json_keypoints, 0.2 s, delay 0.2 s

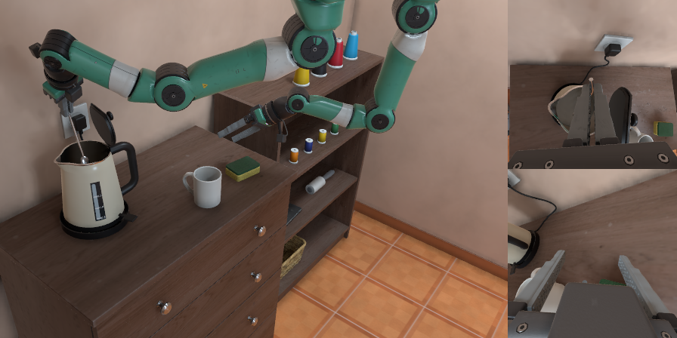R 345 115 120, 60 54 -59, 20 -81 -54, 80. L 410 575 319, 53 -20 -83, 18 -93 33, 4. Base. Camera -695 1010 902, 60 -58 -55, -67 -74 5
{"right": {"points": [272.9, 49.8, 190.3, 334.3, 155.8, 146.8, 354.8, 74.5, 92.4]}, "left": {"points": [347.0, 598.6, 418.4, 412.5, 563.9, 323.2, 408.1, 586.6, 315.1]}, "base": [0.0, 0.0, 0.000]}

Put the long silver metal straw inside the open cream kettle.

{"left": {"points": [336.4, 587.7, 324.4, 401.5, 555.1, 228.5, 397.9, 573.6, 221.8]}}
